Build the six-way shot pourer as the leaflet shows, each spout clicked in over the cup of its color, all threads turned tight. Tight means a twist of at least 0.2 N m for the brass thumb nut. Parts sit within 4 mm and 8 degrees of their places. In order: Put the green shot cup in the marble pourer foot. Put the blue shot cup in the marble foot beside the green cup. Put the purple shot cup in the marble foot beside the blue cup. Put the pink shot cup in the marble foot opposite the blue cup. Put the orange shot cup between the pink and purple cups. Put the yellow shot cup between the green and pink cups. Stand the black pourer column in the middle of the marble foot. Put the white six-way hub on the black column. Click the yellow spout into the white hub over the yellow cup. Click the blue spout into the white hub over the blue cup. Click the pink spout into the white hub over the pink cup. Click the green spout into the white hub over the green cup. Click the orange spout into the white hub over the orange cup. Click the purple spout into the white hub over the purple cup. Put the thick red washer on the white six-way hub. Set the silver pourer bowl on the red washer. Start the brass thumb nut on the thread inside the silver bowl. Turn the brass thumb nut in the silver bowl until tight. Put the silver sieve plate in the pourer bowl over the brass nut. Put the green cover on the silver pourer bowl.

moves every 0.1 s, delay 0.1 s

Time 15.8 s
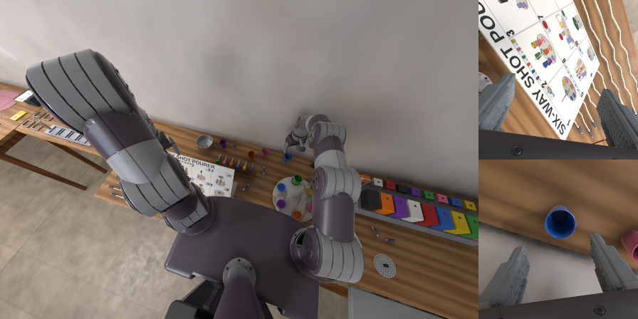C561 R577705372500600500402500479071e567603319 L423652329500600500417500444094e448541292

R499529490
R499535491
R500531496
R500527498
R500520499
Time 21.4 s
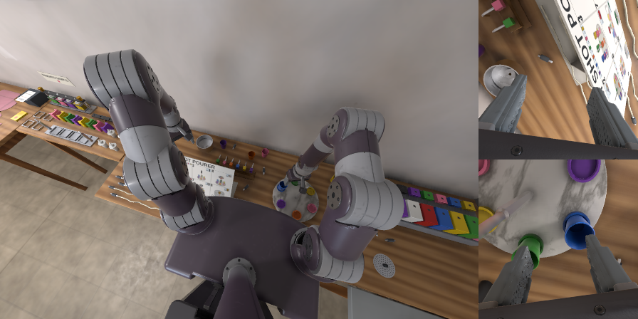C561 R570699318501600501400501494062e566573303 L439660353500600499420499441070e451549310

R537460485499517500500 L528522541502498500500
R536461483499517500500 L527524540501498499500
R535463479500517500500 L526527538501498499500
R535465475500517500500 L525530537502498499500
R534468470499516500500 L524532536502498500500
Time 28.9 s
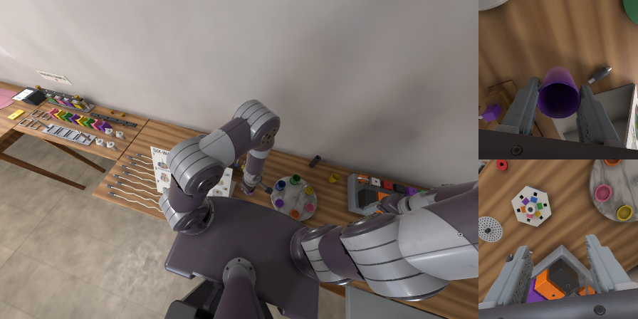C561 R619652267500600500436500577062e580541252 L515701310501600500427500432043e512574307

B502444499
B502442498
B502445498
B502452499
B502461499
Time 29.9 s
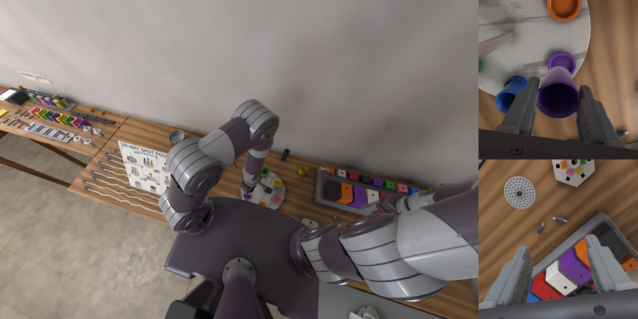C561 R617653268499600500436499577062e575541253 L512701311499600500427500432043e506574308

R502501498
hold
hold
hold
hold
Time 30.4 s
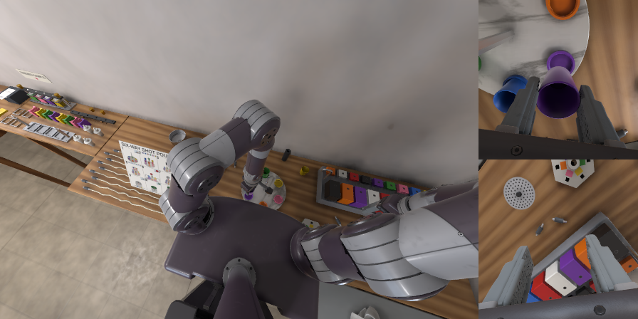C561 R618653267499600500436499577062e577541253 L513701311500600500427500432043e508574308

L496511498
L496522497
L498525498
L499522499
L499519500
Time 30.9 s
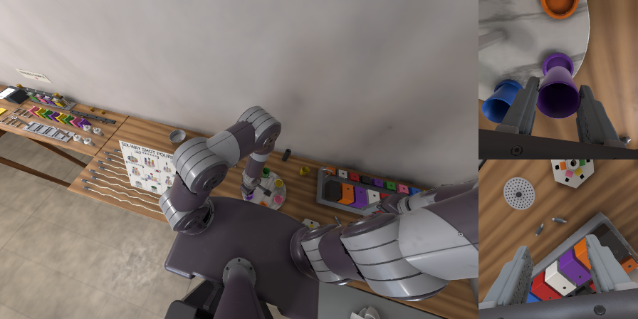C561 R618653267499600500436499577062e578541252 L512709310499600500427500432043e511581310

L498517500
L499515500
L499512499500500500519
L499507499
hold
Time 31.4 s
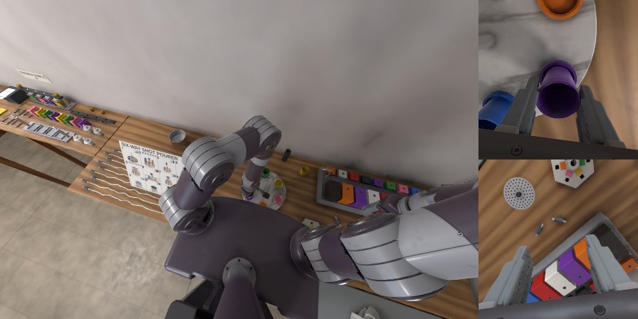C561 R618653267499600500436499577062e578541252 L512718310499600500427500432052e514590311

hold
hold
hold
L498489503
L497479508
L494476520500502500500
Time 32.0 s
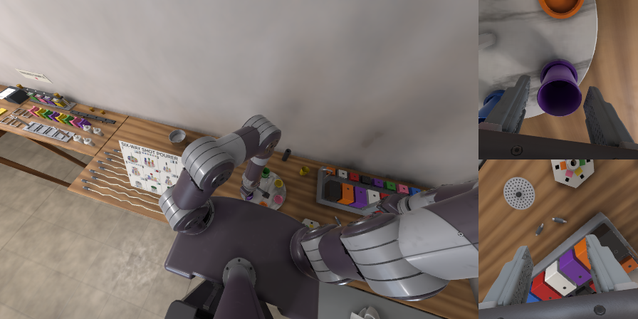C561 R618653267499600500436499577062e577541252 L512716311499600500427500432062e513590312

L492478533500505500508
Re500501500 L490484544500508500500e479485527
R499499500e500502500 L489490549501509500500e484491534
Re501500500 L490495540501508500500
L493498530501506500500
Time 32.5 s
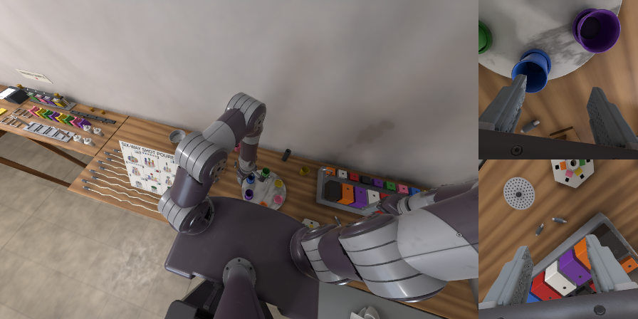C561 R618654267499600500436499577062e578542252 L509708330500600500420500440070e504581323

L495499524500505500500
L494498523500504500500
L493497530500505500500
L490498541501508500500
L488498550501510500500
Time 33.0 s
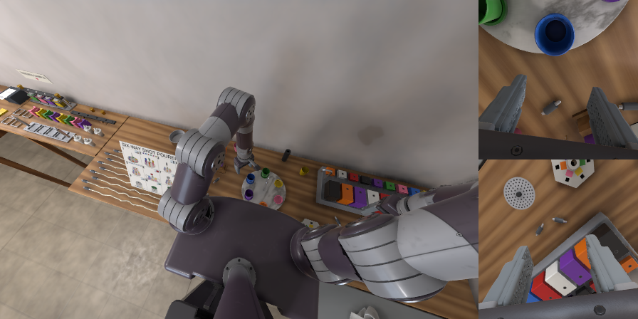C561 R618654267499600500436499577062e578542253 L506708345500600500414500449070e497582330

L486498552501510501500
L487497552501510501500
L488497552501510500500
L488497551500510500500
L488497549500509501500
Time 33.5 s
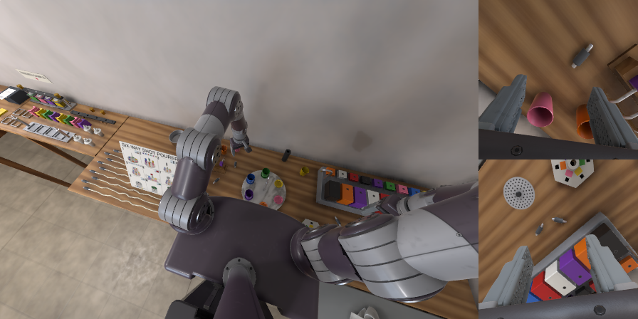C561 R618654267499600500436499577062e578542252 L501707373501600500406500466070e488588339

L489497544501508501500
L491498537501507500500
L494498525501505500500
L497498512
hold
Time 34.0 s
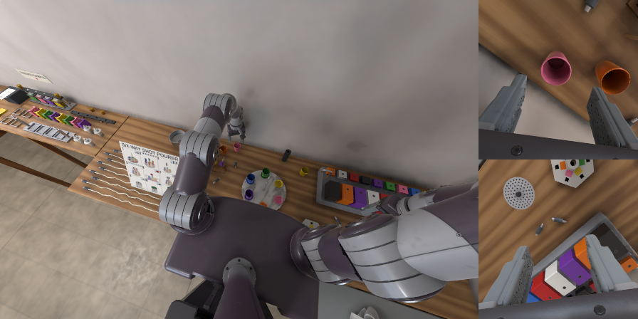C561 R618654267499600500436499577062e578542252 L497706391500600499403500478070e483598345

hold
hold
hold
L501515498
L503530497
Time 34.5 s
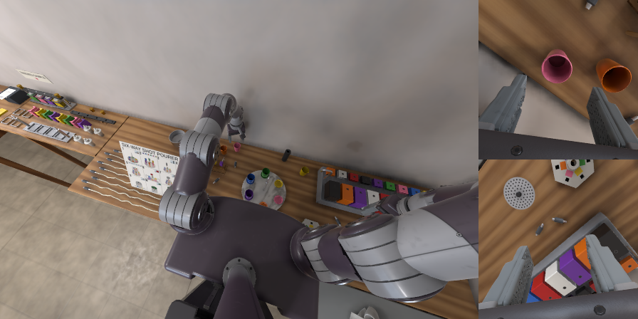C561 R618654267499600500436499577062e578542252 L497706392500600500403500477070e483598345

L502536497
L501532498
L500525498
L499518499
L499510499
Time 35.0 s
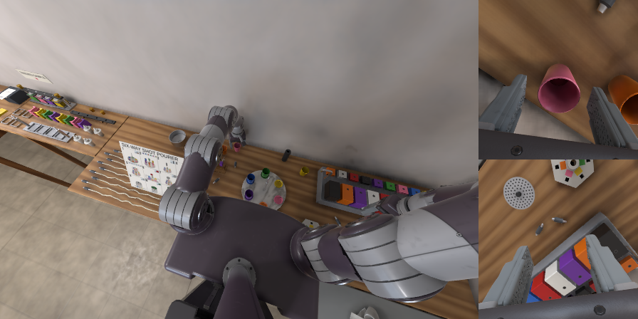C561 R618654267499600500436499577062e578542252 L498723391500600500403500477070e484612346

hold
hold
L499499499500500500460
L499499499500500500460
L499499500500500500460
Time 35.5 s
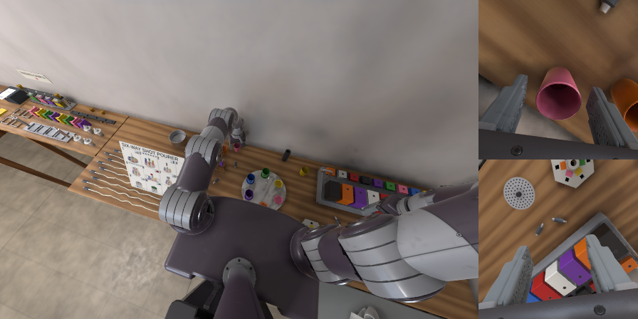C561 R618654267499600500436499577062e578542252 L498725391500600500403500477053e484615347

L500499500500500500460
L500499499500500500490
L499499499501500500490
L499499499501500499490
hold
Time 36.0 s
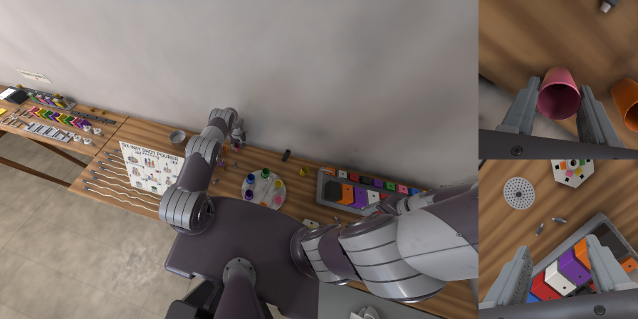C561 R618654267499600500436499577062e578542252 L498725391500600501403500477043e484615346

hold
hold
hold
L503483497
L509467493
L521461485
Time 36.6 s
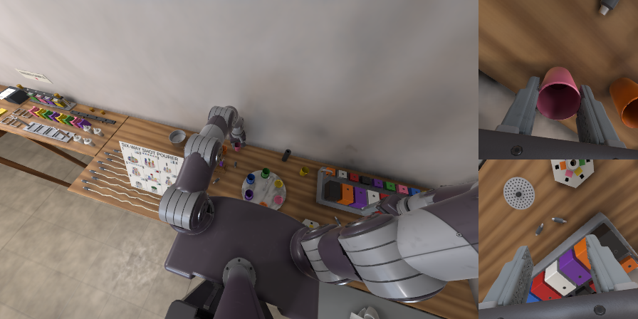C561 R618654267499600500436500577062e578542252 L499720390501600501403501477043e484612346

L532466477
L539472473
L542478471
L542482468
L541484466
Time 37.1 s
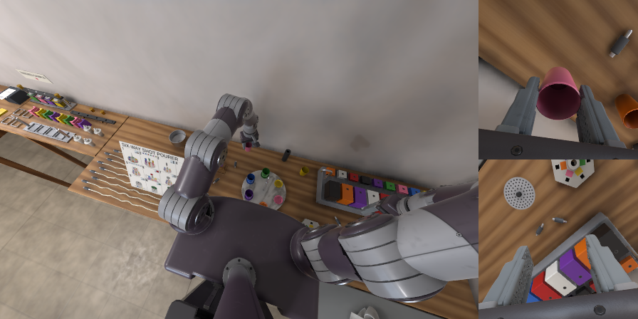C561 R618654267499600500436500577062e577542252 L516706378500600501403500477043e495594340

L538486462
L535487458
L531490454
L528492452
L525494451
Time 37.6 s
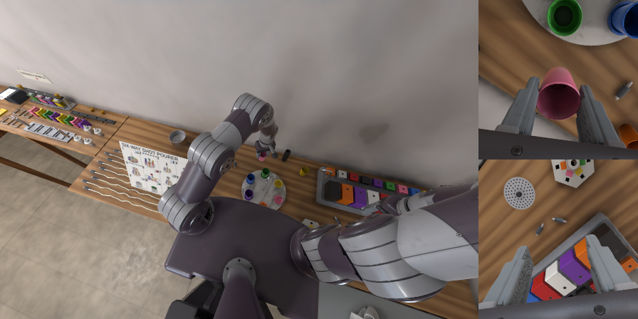C561 R618654267499600500436500577062e577542252 L534700357500600501403500477043e507585328

L523496449
L521497447
L518498447498501499500
L517500446
L516501446
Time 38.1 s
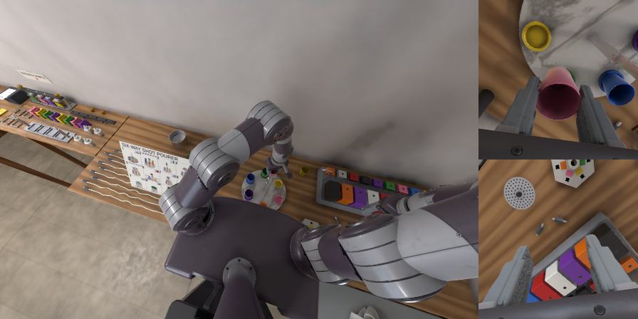C561 R618654267499600500436499577062e577542252 L545698331500600501402500478043e517579313

L515502448
L514504451
L512508460
L509510468
L505507482
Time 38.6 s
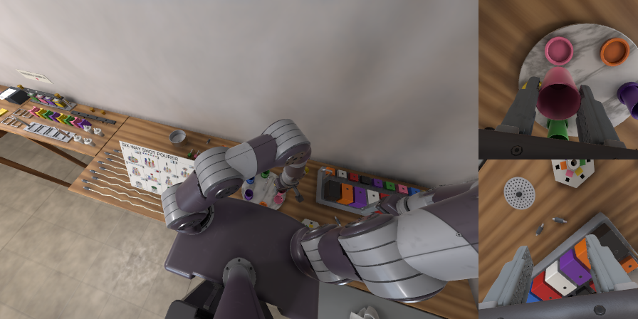C561 R618654267499600500436499577062e577542253 L552701307500600500402500478043e525579298

hold
hold
hold
hold
L500511499
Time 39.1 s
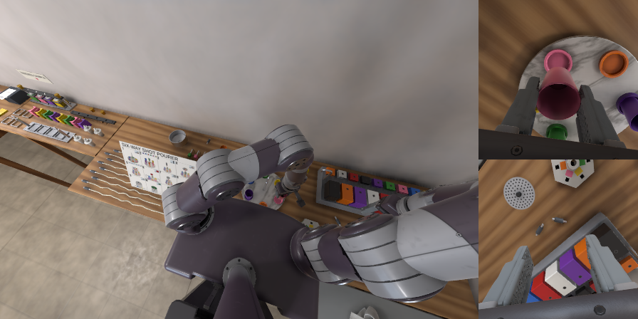C561 R618654267499600500436499577062e577542252 L553702304500600500402500478043e526581295

L501522498501500501500
L500525498
L500521499
L499518500
L498517500
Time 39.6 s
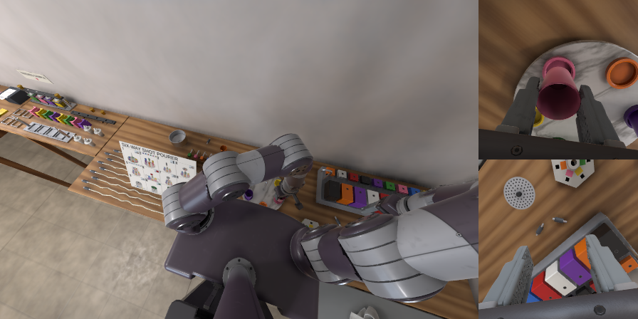C561 R618654267499600500436499577062e577542252 L553713304499600501402499478043e530589296

L498515500
L499513499500500500519
L500507499
hold
hold
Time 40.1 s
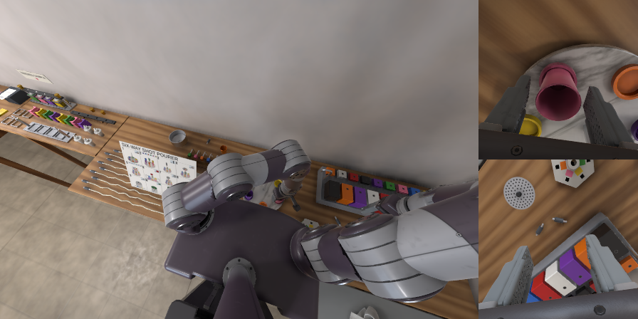C561 R618654267499600500436499577062e577542252 L553720304498600501402499478062e531596296

hold
hold
L499487500
L498475503
L495470515500501500500
L491471531500502500508
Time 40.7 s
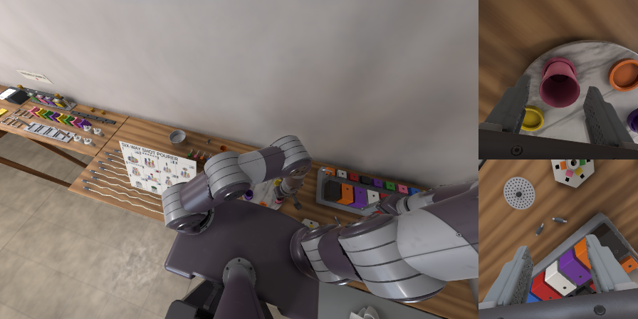C561 R618654267499600500436499577062e577542253 L553713305499600501402499478062e530592296

L488476544500503500500
L486483552500503500500
L482488555500503501500
L478490554500503501500
L472493551501504500500
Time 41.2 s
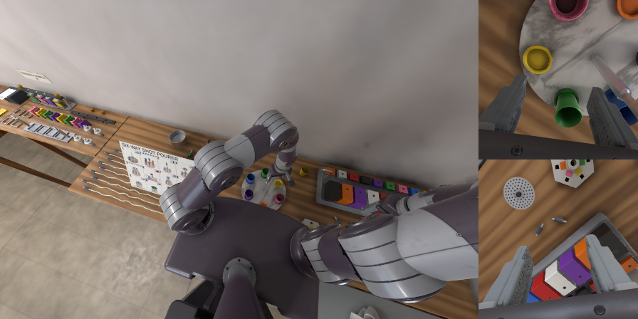C561 R618654267499600500436499577062e577542252 L547703329499600500401499483070e521584310

L466495548501504500500
L462496546501503500500
L460498544500503501500
L458500542500503501500
L457500541501503501500
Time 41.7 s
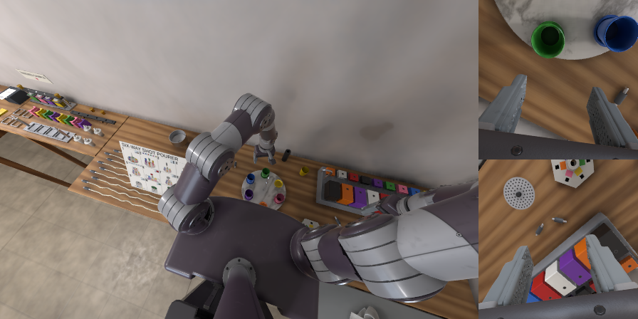C561 R618654267499600500436499577062e577542252 L530701354500600499401500490070e508584325

L457499541501504500500
L456499539500504500500
L453499536500503501500
L449499531501503501500
L445499525501503500500
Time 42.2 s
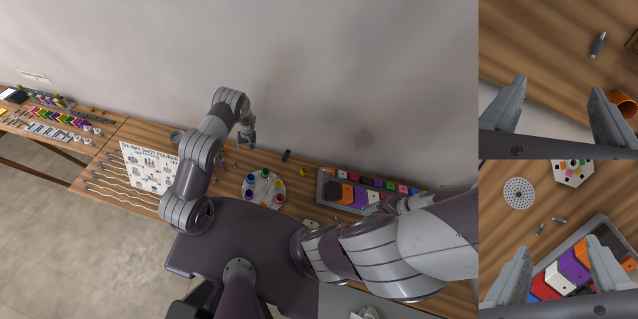C561 R618654267499600500436499577062e578542252 L508701374500600499400500496070e492586337

L444498519500503500500
L443499516500503501500
L447503513500504501500
L459512509
L472518506501502501500
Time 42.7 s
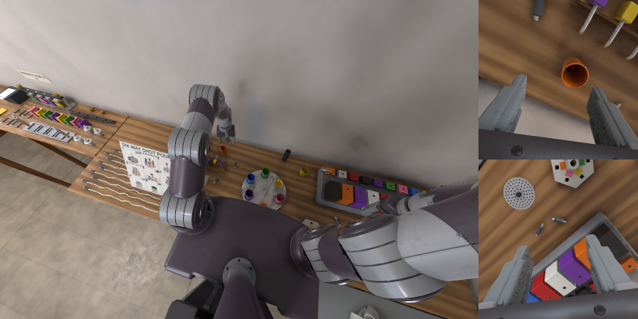C561 R618654267499600500436499577062e578542252 L481702384501600499400501502070e475588343

L486513502
L495505500
L499500499500500500500
hold
hold
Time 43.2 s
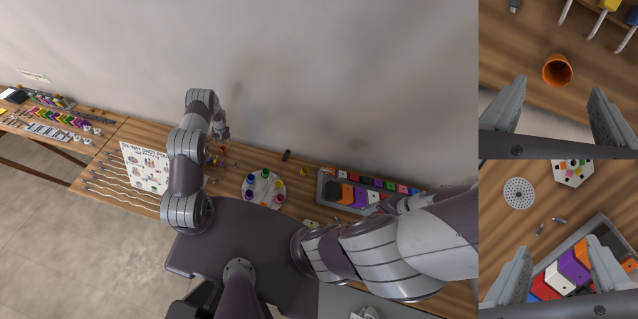C561 R618654267499600500436499577062e578542252 L476706386500600499400500504070e470592345

L501515500
L502529500
L501534500
L500530500
L500525500
